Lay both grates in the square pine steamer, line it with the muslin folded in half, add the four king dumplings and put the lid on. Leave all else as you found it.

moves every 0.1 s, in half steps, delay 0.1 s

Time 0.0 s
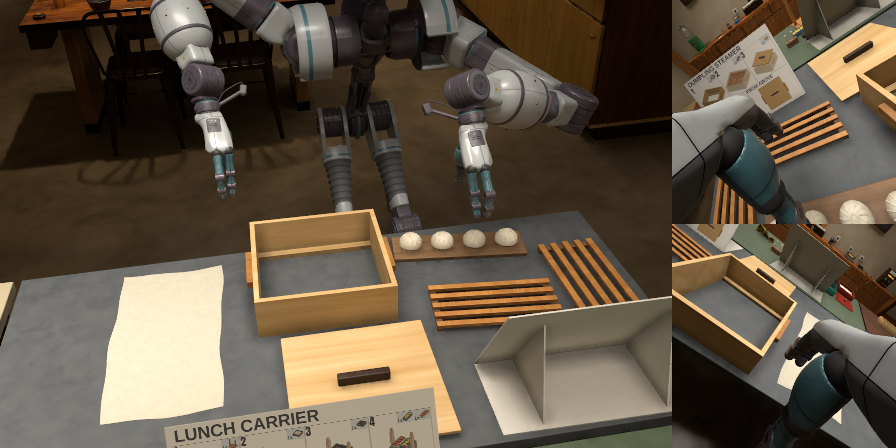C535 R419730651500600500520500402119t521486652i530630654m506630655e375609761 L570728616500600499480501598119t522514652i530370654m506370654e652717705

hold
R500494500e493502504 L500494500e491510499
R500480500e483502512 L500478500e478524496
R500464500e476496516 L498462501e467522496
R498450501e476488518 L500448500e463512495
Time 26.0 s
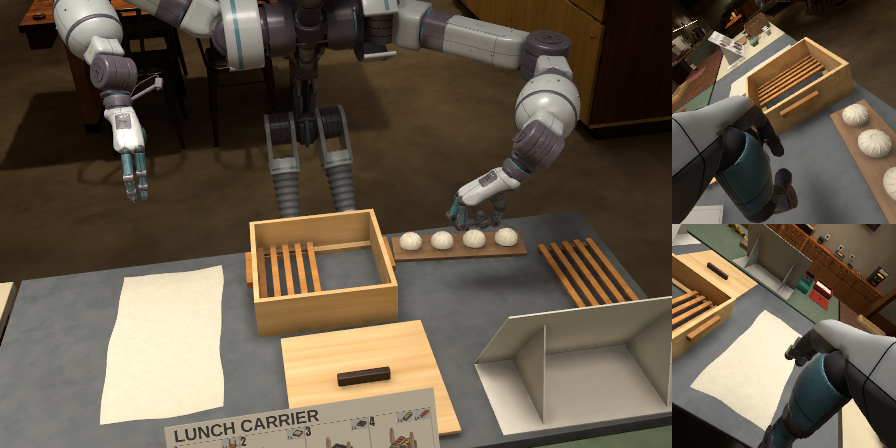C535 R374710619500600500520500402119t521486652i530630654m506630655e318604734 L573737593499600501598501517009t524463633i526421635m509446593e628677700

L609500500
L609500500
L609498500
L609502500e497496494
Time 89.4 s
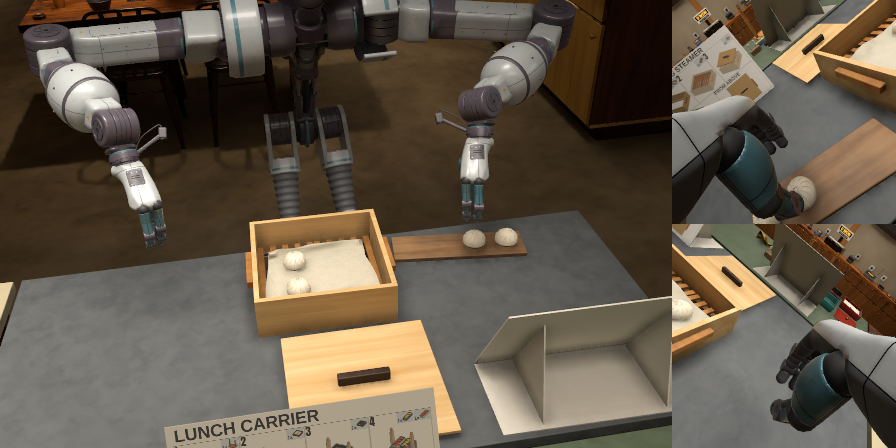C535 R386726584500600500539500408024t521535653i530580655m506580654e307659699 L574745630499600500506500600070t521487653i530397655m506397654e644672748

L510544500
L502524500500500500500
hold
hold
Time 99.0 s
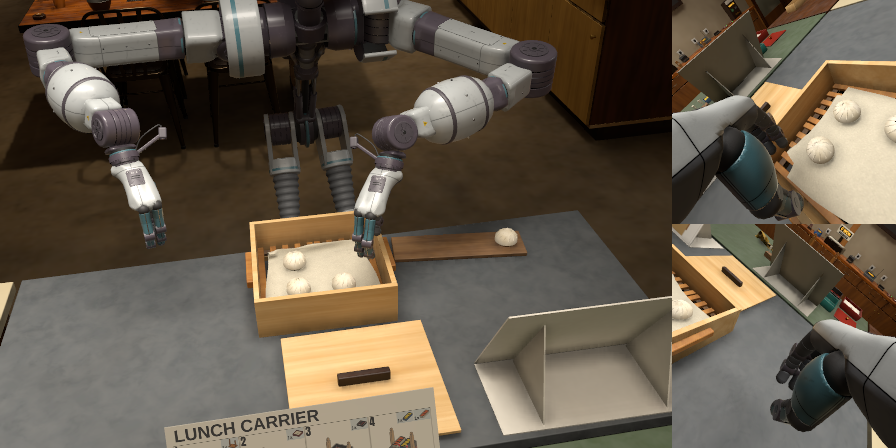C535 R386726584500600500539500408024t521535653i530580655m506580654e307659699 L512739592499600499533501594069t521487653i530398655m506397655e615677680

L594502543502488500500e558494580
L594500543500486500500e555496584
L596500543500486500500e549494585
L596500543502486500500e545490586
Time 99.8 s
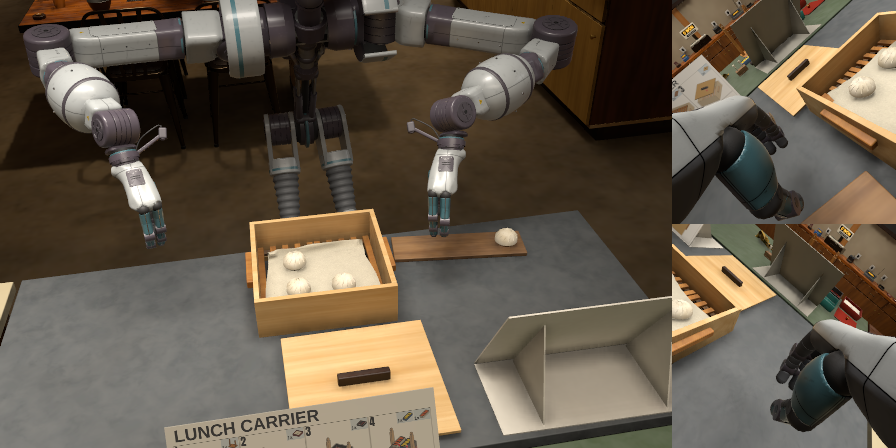C535 R386727584500600500539500408024t521535653i530580655m506580654e307659699 L553740611500600500513500599069t521487653i530398655m506397655e637674717

L594500543500488500500
L594500543502488500500
L594502543502486500500
L594506543500486500500
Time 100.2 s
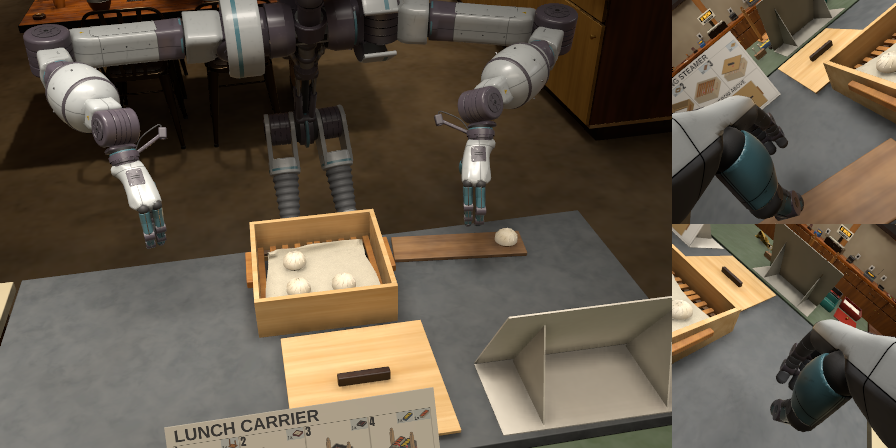C535 R386726584500600500539500408024t521535653i530580655m506580654e307659699 L574740620499600500504500600069t521487653i530398655m506397655e642672737

L594516543500486500500
L590528540502486498500
L570548533502490498500
L548560522500494500500
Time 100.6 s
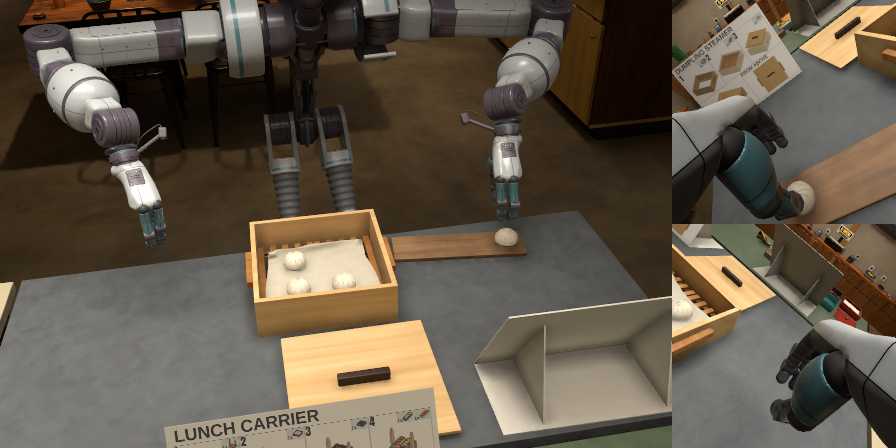C535 R386726584500600500539500408024t521535653i530580655m506580654e307659699 L593744629500600500493500600069t521487653i530398655m506397655e644672755

L526558512500496500500
L509544503e501498496
L500524500e501496494
hold
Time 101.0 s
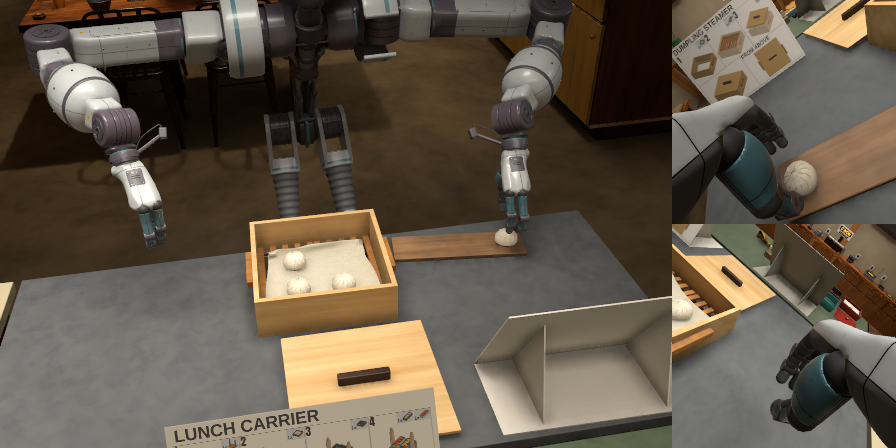C535 R386727584500600500539500408024t521535653i530580655m506580654e307659699 L598755631499600500491500600069t521487653i530398655m506397655e644672759

hold
hold
L501516494
L500532488500498500500
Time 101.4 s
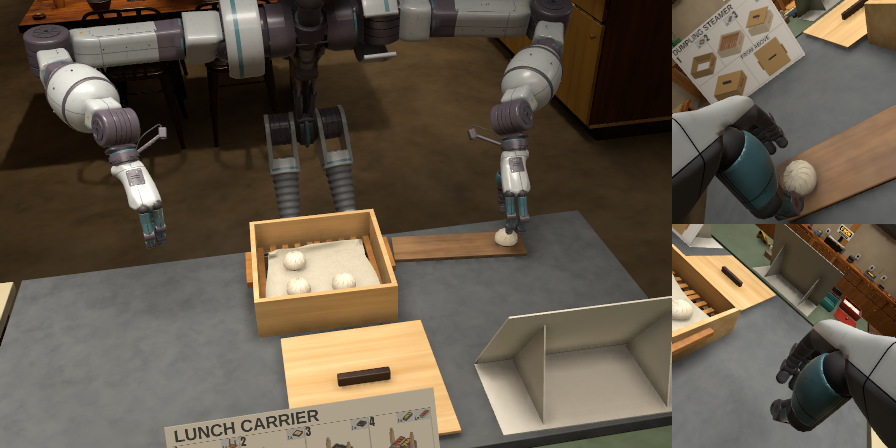C535 R386726584500600500539500408024t521535653i530580655m506580654e307660699 L598755631500600500491500600069t521487653i530398655m506397655e644672759

L500546490
L501550496
L500546498
L500536500
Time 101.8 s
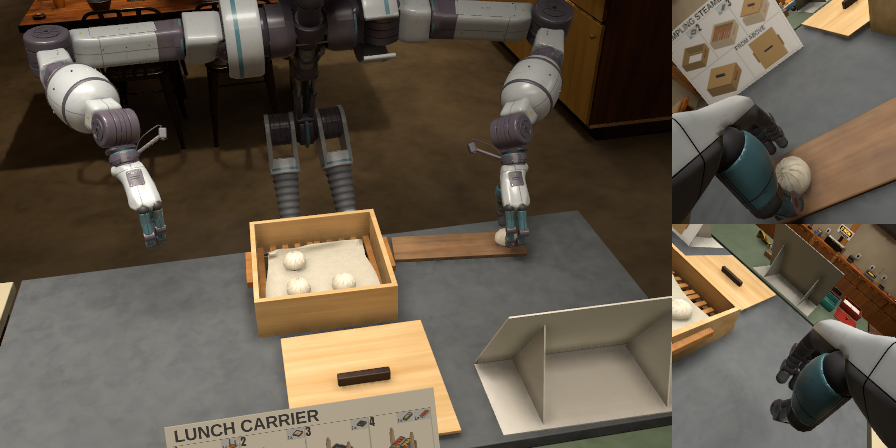C535 R386727584500600500539500408024t521535653i530580655m506580654e307660699 L598765629500600500490500600069t521487653i530398655m506397655e644674755

L500520502
hold
hold
hold
Lt500496500i500503500m500504500
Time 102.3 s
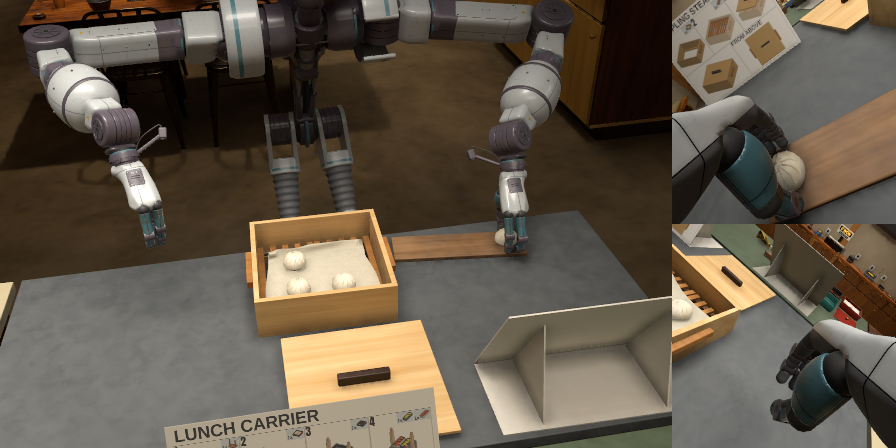C535 R386726584500600500539500408024t521535653i530580655m506580654e307660699 L598769629500600500490500600069t521487653i530398655m506397655e644676754

Lt500494500i500505500m500505500
Lm500505500
Lt500496500i500505500m500505500
Lt500496500i500505500m500505500
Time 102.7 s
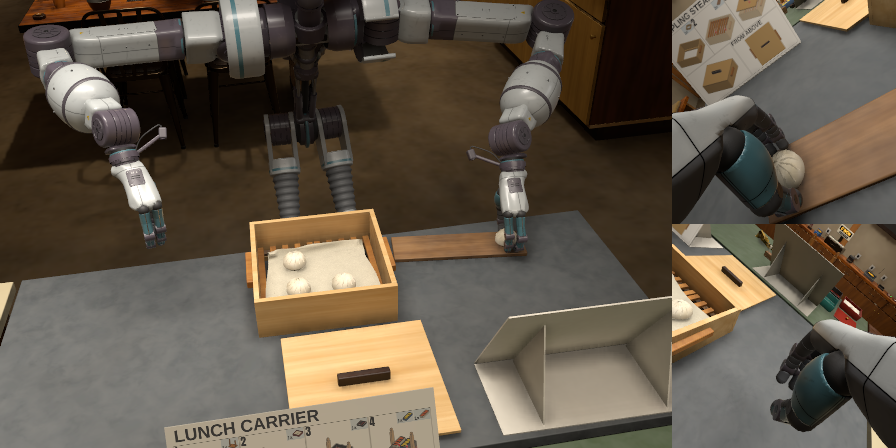C535 R386726584500600500539500408024t521535653i530580655m506580654e307660699 L598769629500600500490500600059t521482653i530402655m506402655e644676754

Li500505500m500505500
Lt500496500i500505500m500505500
Lt500501500i500501500m500505500
Lm500505500
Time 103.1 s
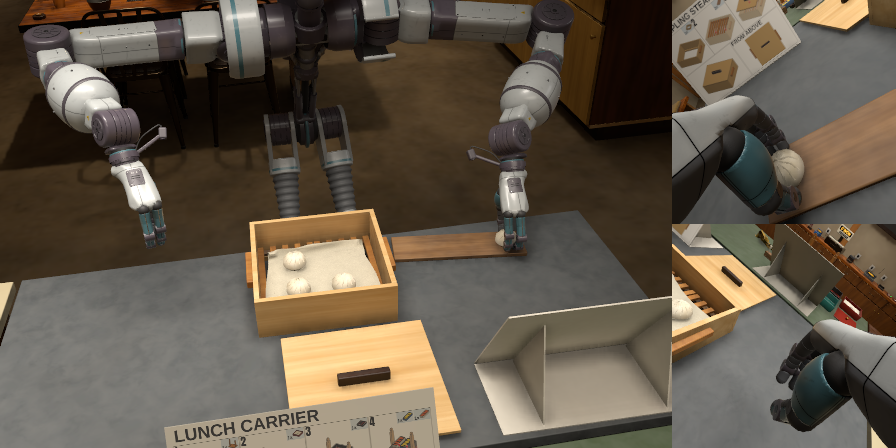C535 R386726584500600500539500408024t521535653i530580655m506580654e307660699 L598769629500600500490500600052t521479653i530407655m506408655e644676754

Lt500499500i500501500m500501500
Lt500494499i500504499
Lt500492499
Li500504499m500501499
Lt501495500m500502499
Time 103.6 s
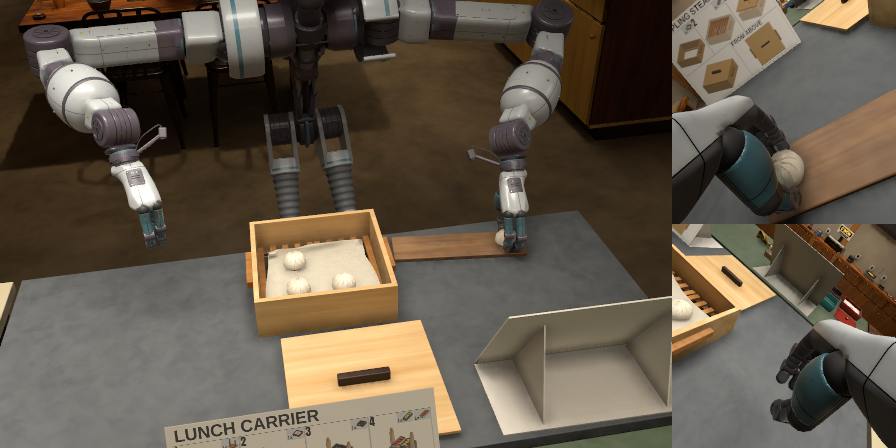C535 R386726584500600500539500408024t521535653i530580655m506580654e307660699 L598769629500600500490500600050t521479653i530408654m506409655e644676754

hold
hold
L500480500
L500456500
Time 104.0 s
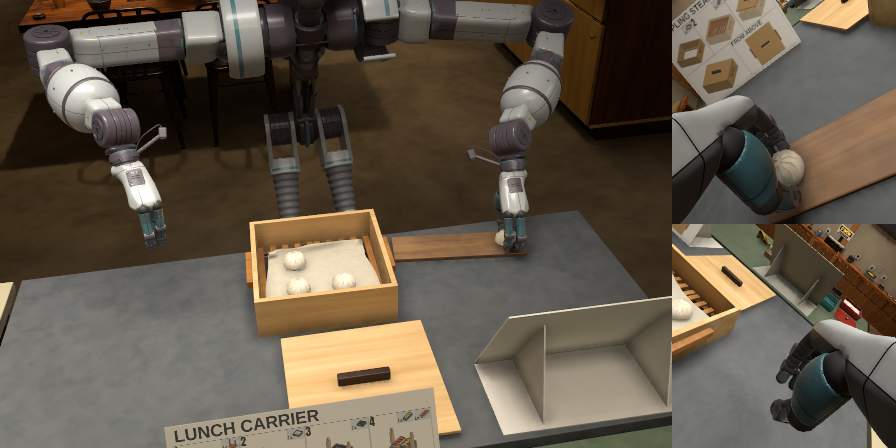C535 R386726584500600500539500408024t521535653i530580655m506580654e307660699 L598769629500600500490500600049t522478653i530408654m506410654e644676754

L500430500
L498412498
L489400496500502500500
L477402496502504500500
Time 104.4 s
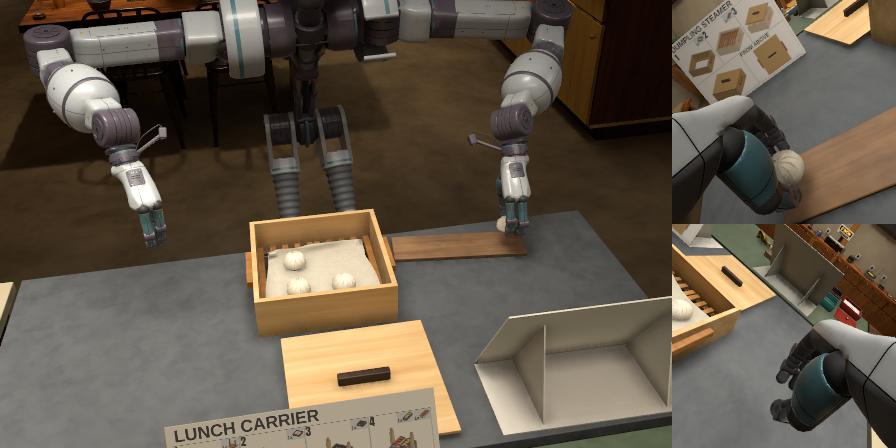C535 R386726584500600500539500408024t521535653i530580655m506580654e307660699 L598755629500600499490500600048t522478653i530408654m506410654e644673757

L452416490502508500500
L424438484500512500500e499488460
L406466481500514500500t500496499i500504500m500502500e499490443
L397486481500516500500
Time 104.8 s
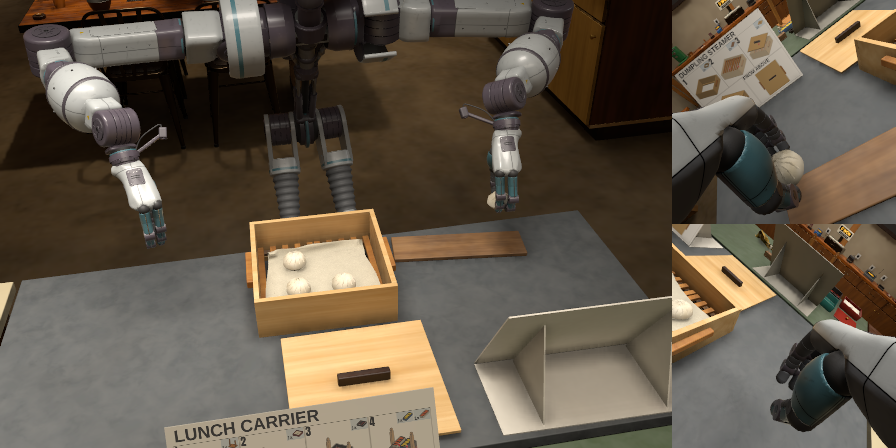C535 R386726584500600500539500408024t521535653i530580655m506580654e307659699 L588738628500600500496500600047t522477653i530409654m506410654e644670754

L395498481502516500500
L395498479500516500500
L393500479500516500500
L393502481500516500500e482502414
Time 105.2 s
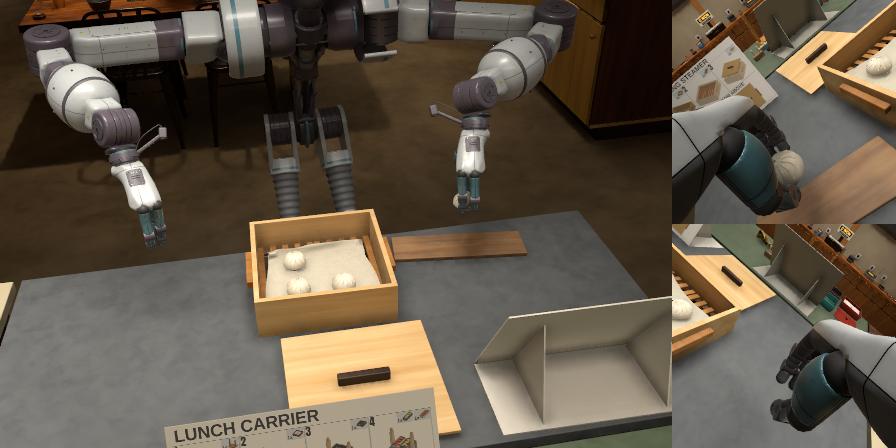C535 R386726584500600500539500408024t521535653i530580655m506580654e307659699 L566736623500600500508500600046t521477653i530409655m506411654e642671738

L393500481500518502500
L395498481500518502500t500495500
L395500481500516500500
L395500481500516500500e463506409
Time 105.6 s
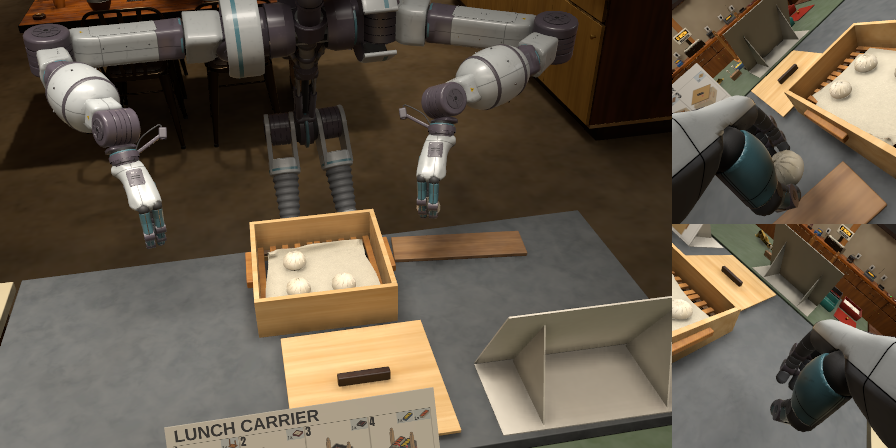C535 R386726584500600500539500408024t521535653i530580655m506580654e307659699 L543736619500600500520500598046t521477653i530409655m506411654e637672719

L393500481498516502500e457502410
L395498481498516502500
L395500481500516500500
L395500479500516500500e443506412
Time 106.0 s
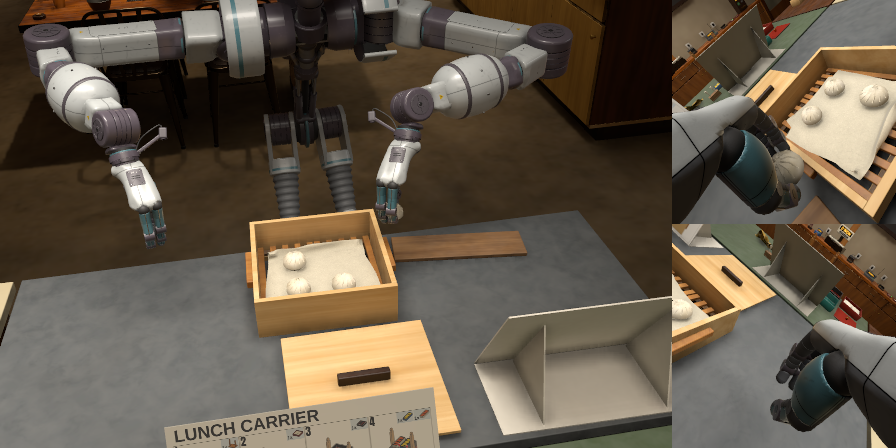C535 R386727584500600500539500408024t521535653i530580655m506580654e307659699 L520736615500600500532500595045t521476653i530409655m506411654e628674699

L393502481500516500500e439504415
L398506483498516500500e439506423
L416530486498514502500i500505500m500502500
L441550488498510502500
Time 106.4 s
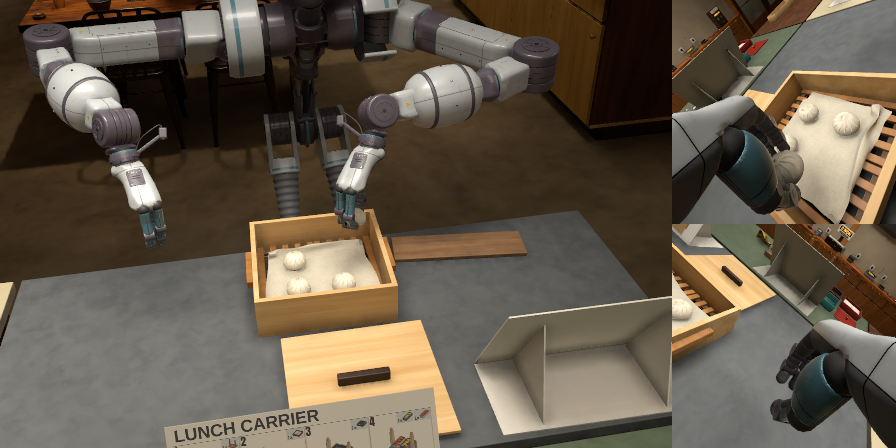C535 R386727584500600500539500408024t521535653i530580655m506580654e307659699 L498737611501600500543499590045t521476653i530409655m506411654e615675680

L471554495
L492544499
L500524502
L500508502
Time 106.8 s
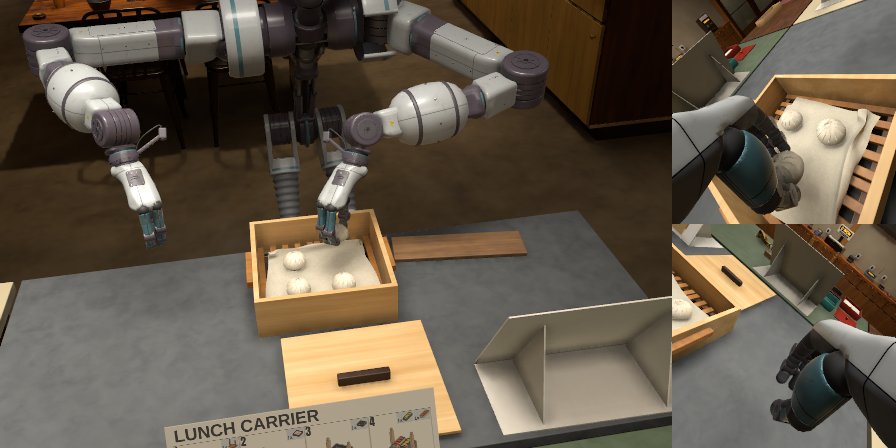C535 R386727584500600500539500408024t521535653i530580655m506580654e307659699 L489747609500600500547500588044t521476653i530410655m506412655e609682675

hold
hold
L500514500e497498496
L500528500502502500500e495506497
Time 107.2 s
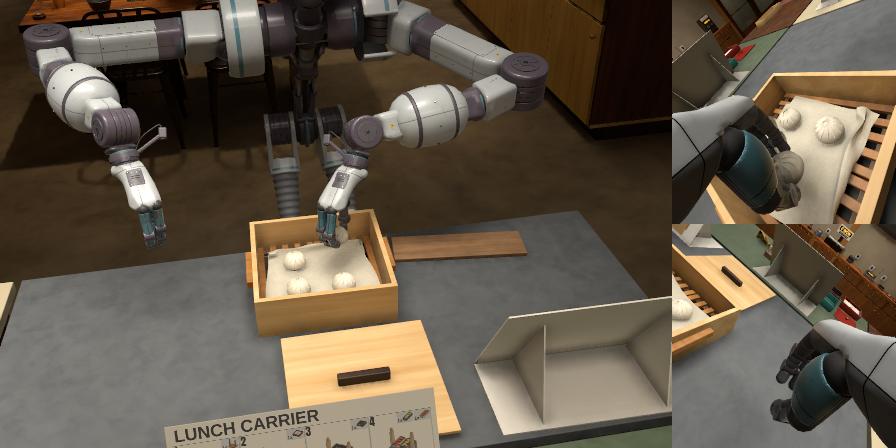C535 R386726584500600500539500408024t521535653i530580655m506580654e307659699 L489748609500600499547500588044t521476653i530411655m506412655e609683675

L500540500e494520499
L500546500500500500500e496526503
L500546502
L500536500
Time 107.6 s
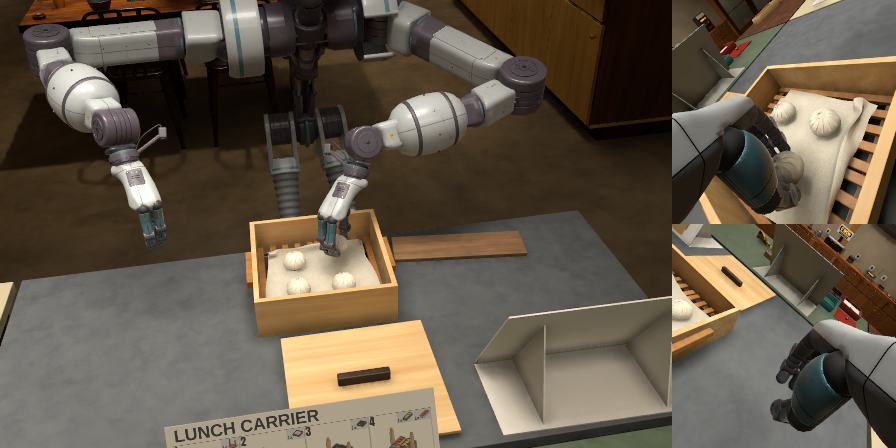C535 R386726584500600500539500408024t521535653i530580655m506580654e307659699 L489756609500600500547499588044t521476653i530411655m506412655e608686675

L500528500
L500522500
L500512500
hold
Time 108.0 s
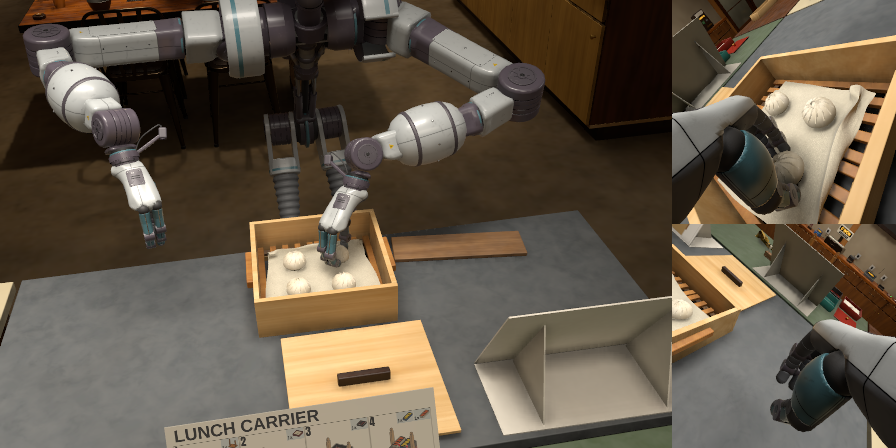C535 R386726584500600500539500408024t521535653i530580655m506580654e307659699 L489762609500600500547499588044t521476653i530411655m506412655e608691675

hold
hold
Lt500497500i500502500
Lt500499500i500501500m500501500
Lt500501500i500499500m500499500
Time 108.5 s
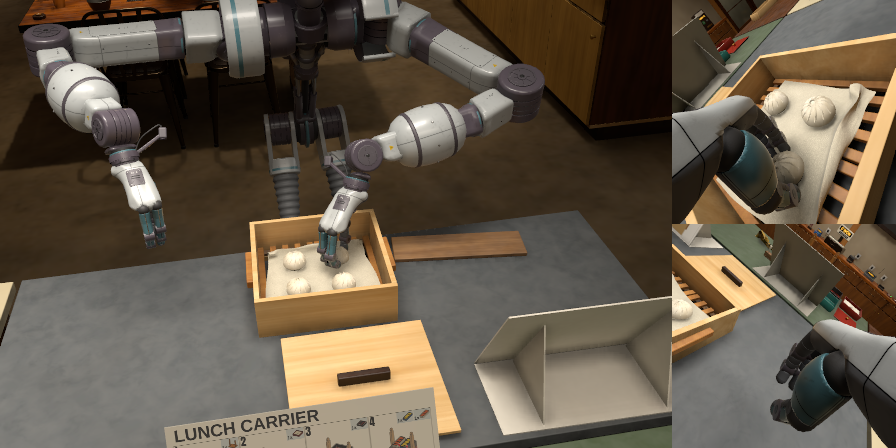C535 R386726584500600500539500408024t521535653i530580655m506580654e307659699 L489763609500600500547500588044t521476653i530410655m506412655e608691676

hold
Lt500501500i500499500m500498500
Lt500501500i500498500m500498500
Lt500505500i500495500m500494500
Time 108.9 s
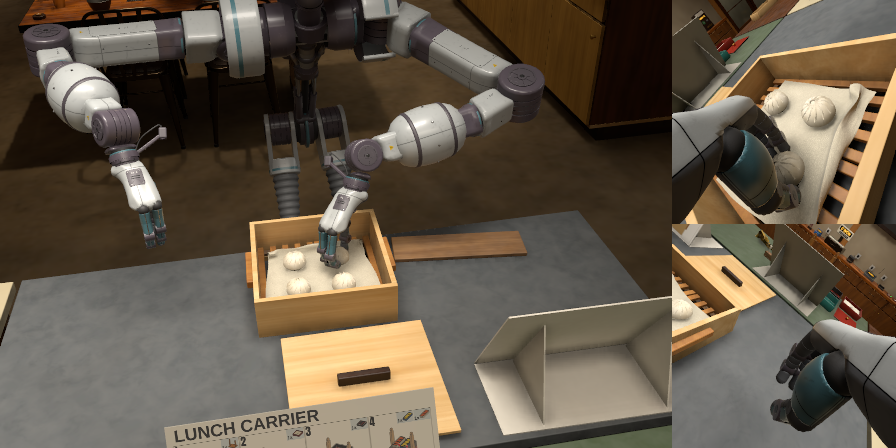C535 R386726584500600500539500408024t521535653i530580655m506580654e307659699 L489763609500600500547500588047t521478653i530409655m506411655e608691676

Lt500509500i500491500m500490500
Lt500509500i500491500m500490500
Lt500504500m500493500
hold
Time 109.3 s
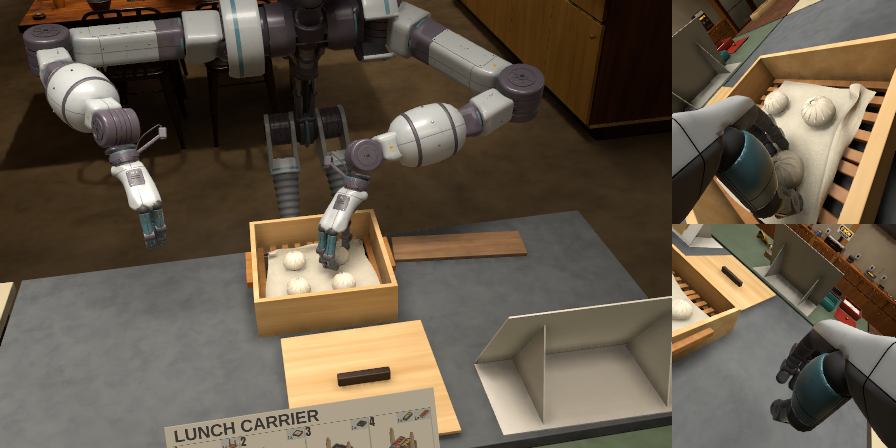C535 R386726584500600500539500408024t521535653i530580655m506580654e307659699 L489763609500600500547500588065t521486654i530400655m506401655e608691676

Lt500498500i500500499
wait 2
L500480500t500498500i500502500m500502500
L500456500t500495500i500505500m500505500
L501428496m500505500e505454493
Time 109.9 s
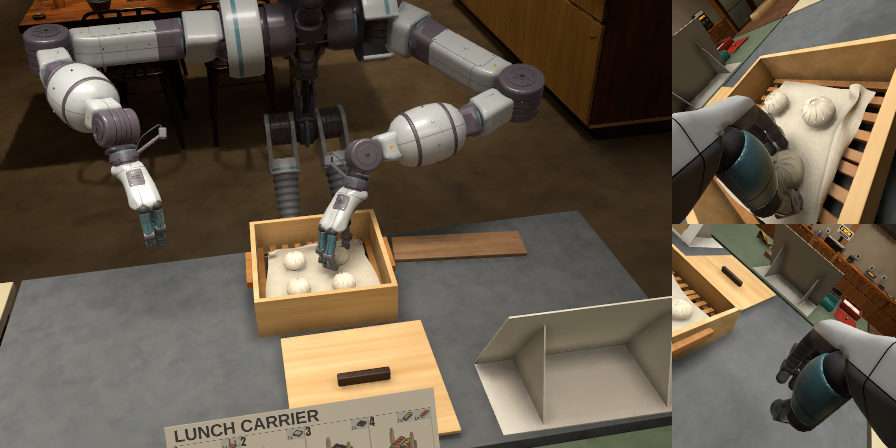C535 R386727584500600500539500408024t521535653i530580655m506580654e307659699 L489762609500600500547500588065t521485654i530400654m506399655e608690676

L502412489500498500500t500495500i500505500m500505500e502442489
L504412465500494500500t500496500i500505500m500505500e493446485
L508426436502488500500t500496500m500504500e484458478
L512454411502482500500t500496500m500503500e475472472
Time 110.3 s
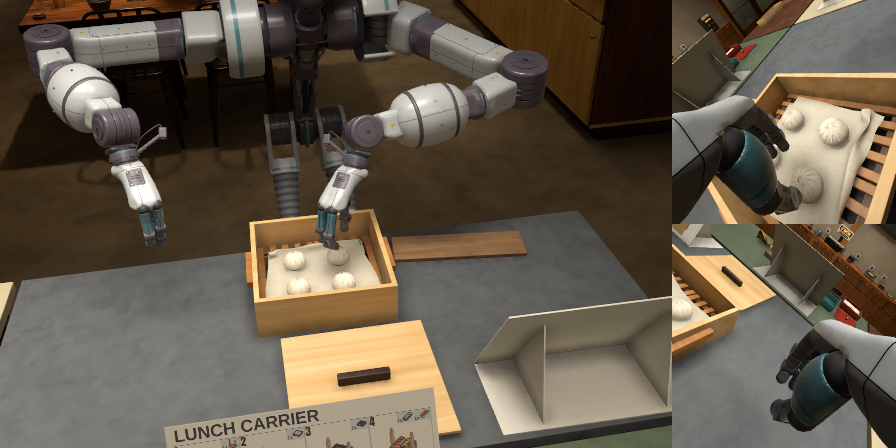C535 R386726584500600500539500408024t521535653i530580655m506580654e307659699 L490744606500600500545500589053t521479654i530406654m506406655e609680674

L513482396500480500500t500495499i500503499m500502499e468488469
L514496390500480500500t500499500i500501500m500501500e462498466
L516500390498480498500e460502466
L516502392498478498500t500501500e456502465
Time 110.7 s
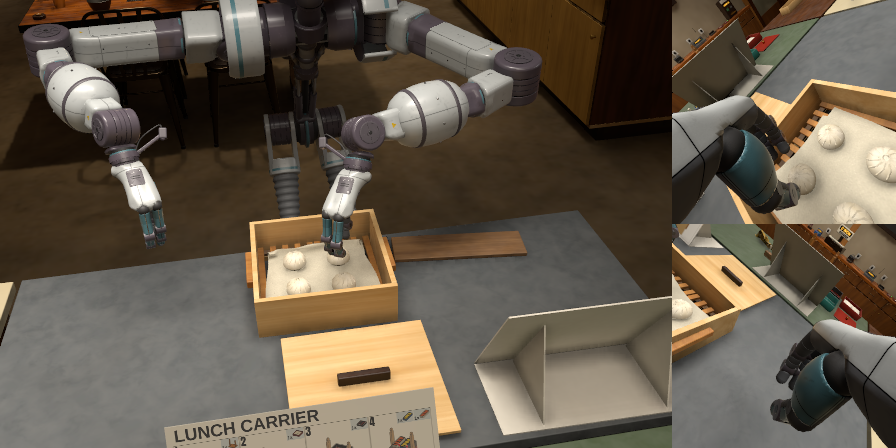C535 R386727584500600500539500408024t521535653i530580655m506580654e307659699 L492738585500600501533499594045t521474653i530410654m506409654e602676667

L516502392498478500500e454502465
L516502390498480500500e449502464
L516502390498480498500e443502463
L514502390498478498500e439502463
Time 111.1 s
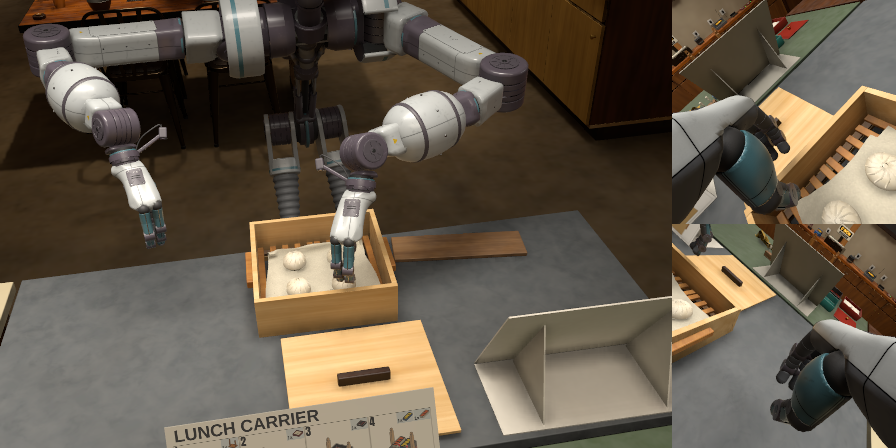C535 R386726584500600500539500408024t521535653i530580655m506580654e307659699 L496738562500600502518498598046t521475653i530409654m506409655e591676659

L514502390496478499500e435502464
L516504392496478499500e429504461
L516502392498478498500e421502463
L514510392498480498500e409506463
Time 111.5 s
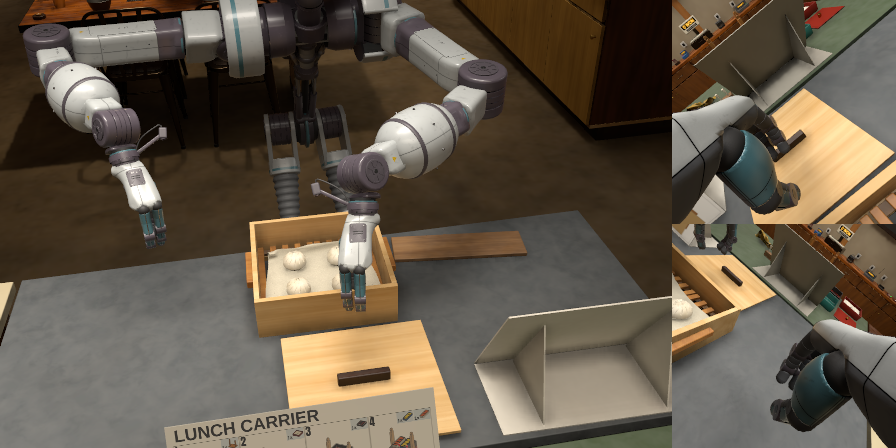C535 R386726584500600500539500408024t521535653i530580655m506580654e307659699 L499738538500600501502499600046t521475653i530409654m506409655e577677651

L513518394496480499500e398510462
L512542413496482499500e404522471
L510560438496488499500e419532479
L506558464496494499500e450530490
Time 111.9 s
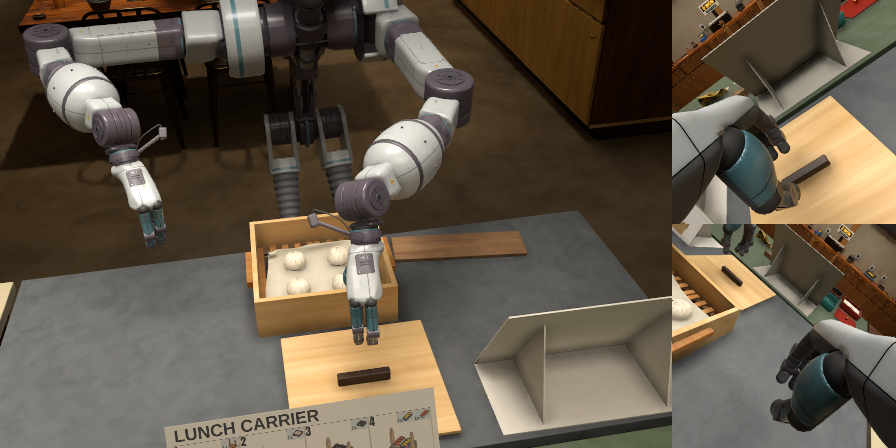C535 R386727584500600500539500408024t521535653i530580655m506580654e307659699 L502742517499600502487498599046t521475653i530409654m506409655e556679643

L504548487
L502526498
hold
hold
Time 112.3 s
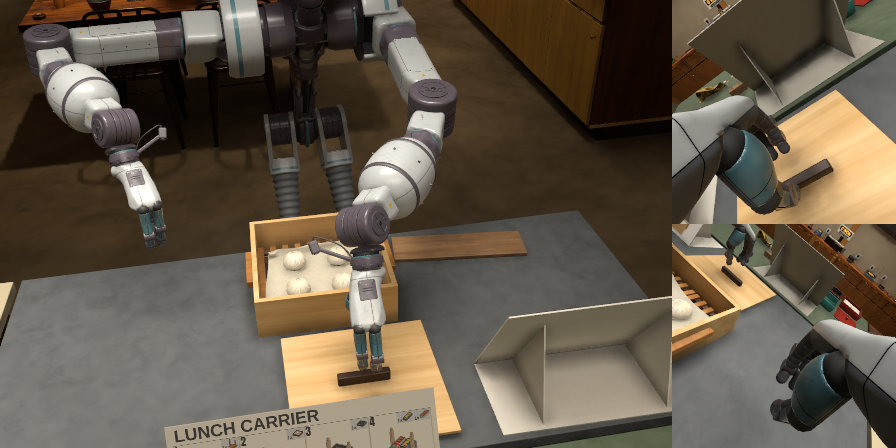C535 R386727584500600500539500408024t521535653i530580655m506580654e307659699 L503751512499600501485499599046t521475653i530409654m506409655e548684642

hold
hold
L500502500
L500502500
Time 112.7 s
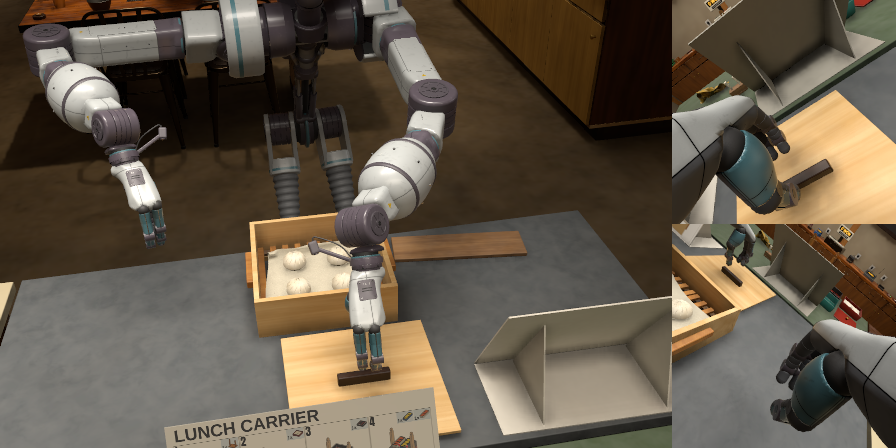C535 R386726584500600500539500408024t521535653i530580655m506580654e307659699 L503751512500600500485500599046t521475653i530409654m506409655e549684642

L500502500
hold
hold
hold
L501520496t500497500i500503500m500504500
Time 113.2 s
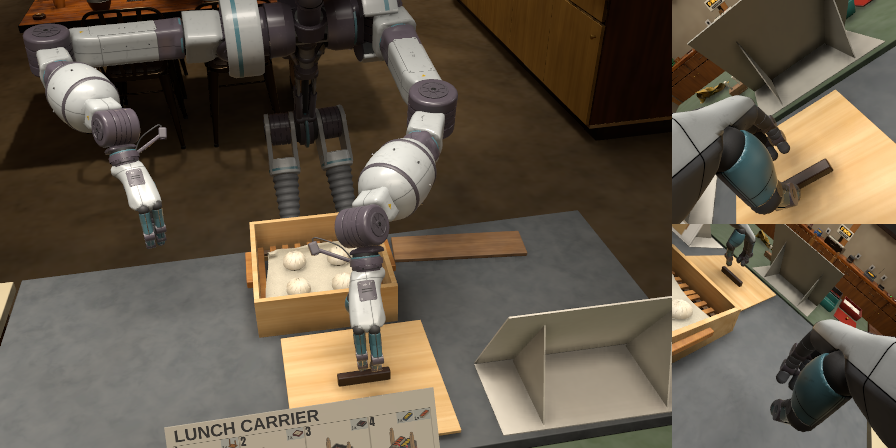C535 R386726584500600500539500408024t521535653i530580655m506580654e307659699 L503752512500600500485500599046t521475653i530409654m506409655e549684642

L501540494t500498500i500501500m500501500
L499558494t501489498i499506499m500504499
L499558494500502498500t500498500i500502500m500502500
L500556498t500497500i500502500m500502500
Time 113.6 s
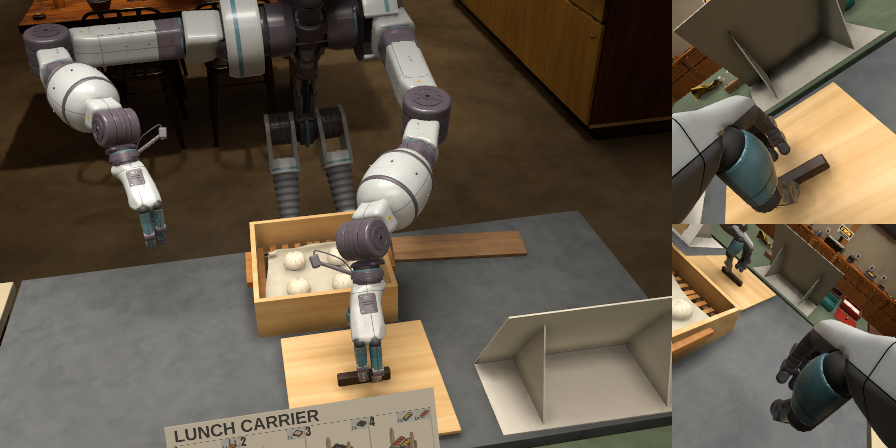C535 R386726584500600500539500408024t521535653i530580655m506580654e307659699 L503761511500600500485500599037t522469652i530413654m506412654e545688642

L500542498t500491499i500506499m500504499
L500522500t500501500i500499500m499500500
Lt500495499i500504499m500503499
L500504502t499506501i500497501m500499501
